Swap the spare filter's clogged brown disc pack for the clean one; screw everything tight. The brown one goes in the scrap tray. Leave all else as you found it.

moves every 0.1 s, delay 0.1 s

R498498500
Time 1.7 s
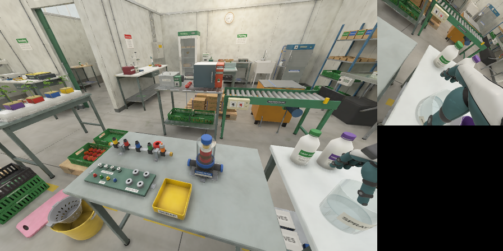C532 R612585305500600500534500594096t515488623i521606624m504606625r487607622l472604602e606506206 E520528

R498496500
R499491499e501496498
R499484499e501488498
R498478499e500479499
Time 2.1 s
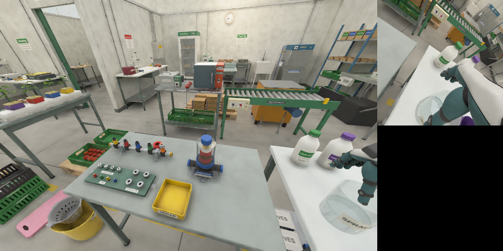C532 R612584305500600500534500594096t515488623i521606624m504606625r487607622l472604602e606507206 E520528

R498474499e498474500
R498469500e495471500
R499471500e495472500
R499475500e498476500
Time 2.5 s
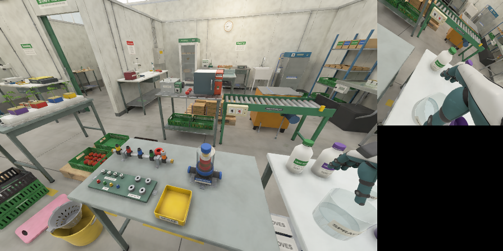C530 R613584308500600500534500594096t515488623i521606624m504606625r487607622l472604602e605505210 E520528

R499478501e500479500
R499478501e501479500
R499476500e500478500
R498476500e500478500
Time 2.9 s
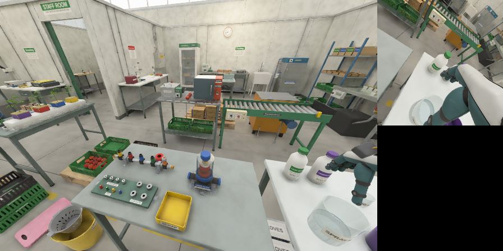C529 R614584311500600500534500594096t515488623i521606624m504606625r487607622l472604602e604504213 E520528

R498478500e501480500
R498479501e502481500
R499478501e502480500
R499477501e502479500
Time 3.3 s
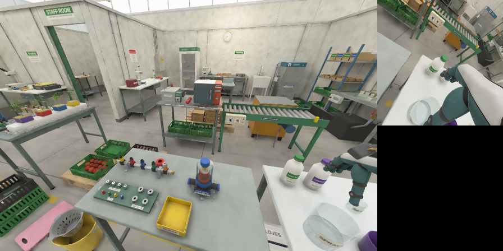C528 R615585313500600500534500594096t515488623i521606624m504606625r487607622l472604602e604504215 E520528

R499477500e502479499
R498478500e503481499
R498480500e504483499
R499483500e506485499
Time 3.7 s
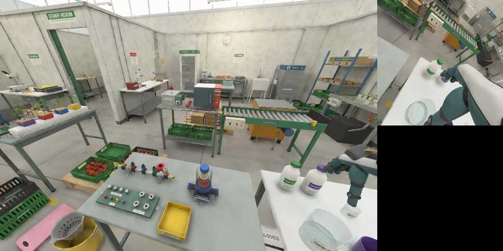C528 R615586314500600500534500594096t515488623i521606624m504606625r487607622l472604602e604504217 E520528

R499489500e506491499
hold
hold
hold
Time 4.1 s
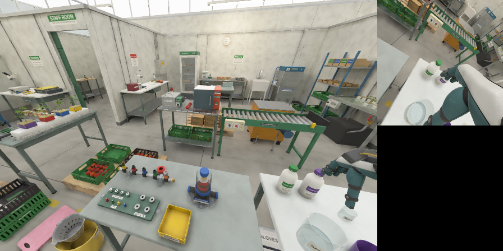C528 R616588314500600500534500594096t515488623i521606624m504606625r487607622l472604602e605504218 E520528

hold
hold
hold
E504512
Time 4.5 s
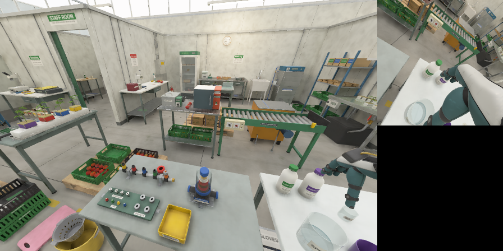C528 R615588314500600500534500594096t515488623i521606624m504606625r487607622l472604602e605504217 E520528

E514539
E525571
E533592
E534594
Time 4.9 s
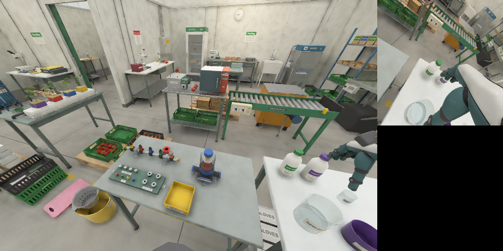C538 R621584308500600500540500592096t515488623i521606624m504606625r487607622l472604602e604500212 E524538

E527573
hold
hold
hold
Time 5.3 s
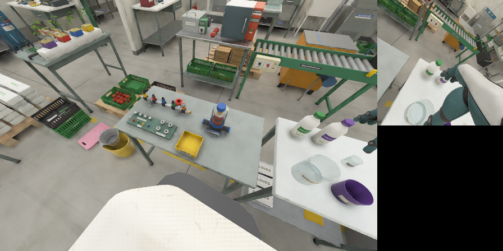C555 R629578298500600500550500587096t515488623i521606624m504606625r487607622l472604602e602494205 E530555

hold
hold
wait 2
B499502502
B498509508
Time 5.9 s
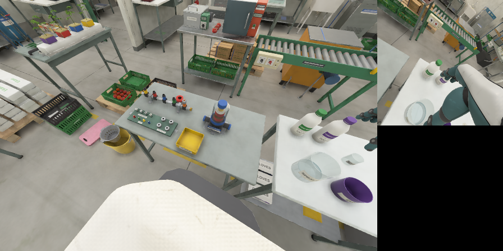C555 R629577298500600500550500586096t515488623i521606624m504606625r487607622l472604602e602494205 E530556

B496520517
B493530526
B490539534
B489546540
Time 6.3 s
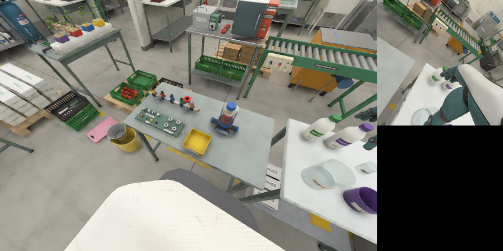C555 R627578298499600500550500587096t515488623i521606624m504606625r487607622l472604602e600493204 E530556

B487552545
B486555548
B485556550
B486554548
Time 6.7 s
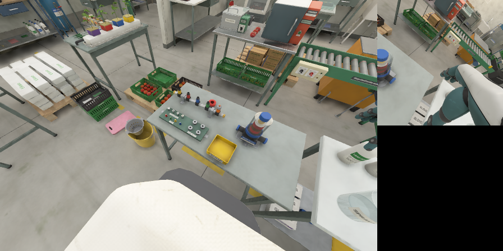C556 R628577298500600500550500587096t515488623i521606624m504606625r487607622l472604602e603493202 E530556

B486552546
B488548542
B489543538
B492535530
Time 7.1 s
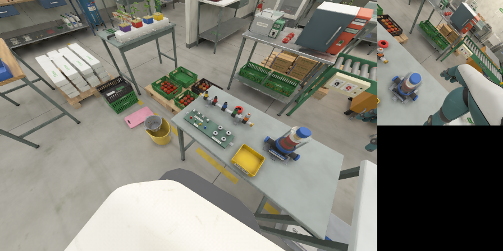C556 R629577297500600500550500587096t515488623i521606624m504606625r487607622l472604602e604494202 E530556

B494524522
B497514513
hold
hold
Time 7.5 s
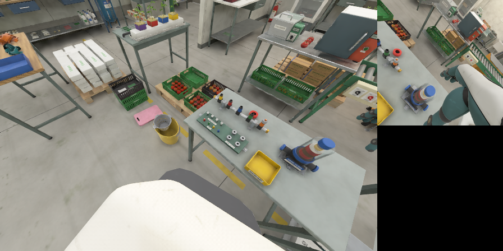C556 R630577297500600500550500586096t515488623i521606624m504606625r487607622l472604602e604494203 E530556

hold
hold
hold
hold
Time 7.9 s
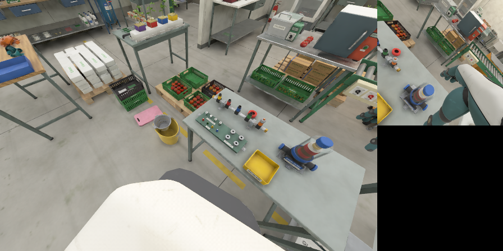C555 R629578298499600500550500586096t515488623i521606624m504606625r487607622l472604602e601494205 E530556

hold
hold
hold
hold
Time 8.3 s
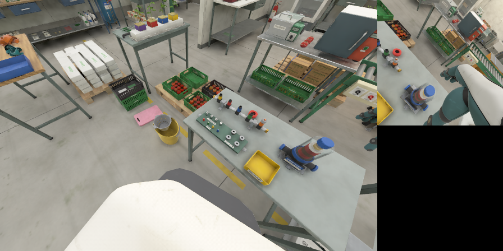C555 R629577298500600500550500587096t515488623i521606624m504606625r487607622l472604602e602493204 E530556

E499500
E487497
E461492
E427486
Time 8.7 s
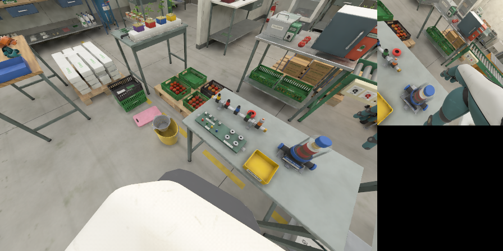C555 R627577301500600500548500588096t515488623i521606624m504606625r487607622l472604602e602494207 E529556

E395480
E373476
E366474
E374476
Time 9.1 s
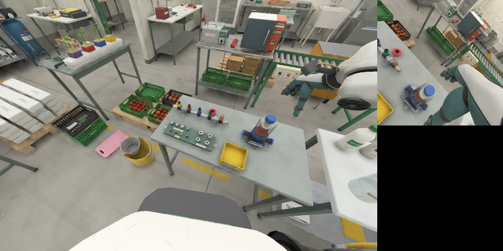C550 R587579347500600500507500600096t515488623i521606624m504606625r487607622l472604602e603495251 E504551

E397480
E431487
hold
hold
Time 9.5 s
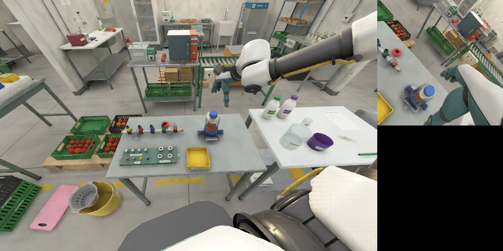C546 R532581371500600500465500594096t515488623i521606624m504606625r487607622l472604602e586497290 E480546

hold
hold
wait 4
Ri501500500r500487501l500497502
Ri502500500m501500500r500460494l502476507
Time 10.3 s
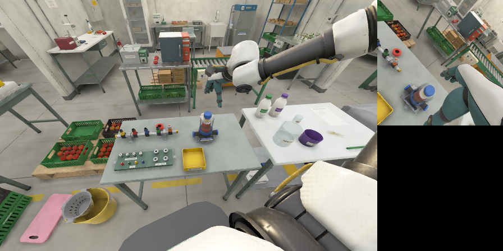C546 R527581372500600500463500593096t515488623i521606624m504606625r487606622l472604602e584497293 E478546

Ri502500500m502500500r502439468l506444494
Rm502500500r503449451l507439465
Rr502476453l504462454
Rr501495474l501490464
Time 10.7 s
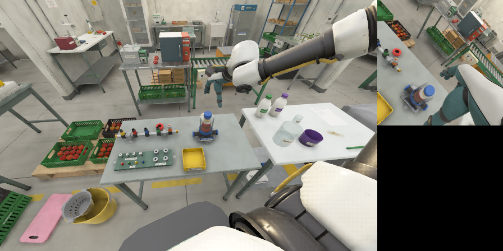C546 R527581372500600500463500593096t515488623i523606624m506606625r490541583l478540585e584497293 E478546

Rl500500488
Rl501500498
Rr500500499l501500498
R500497500l500501497
R503496502501500500500
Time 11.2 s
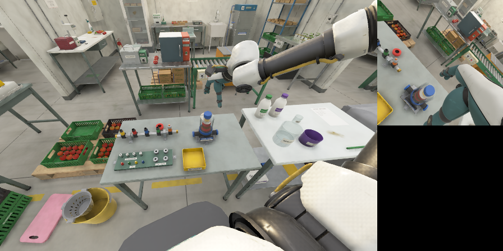C546 R527581372500600500463500593096t515488623i523606624m506606625r490540567l479538562e584497293 E478546

R506493504503500500500l500501499
R508492505504500500500
R510490506504501499500
R513489508504501499500
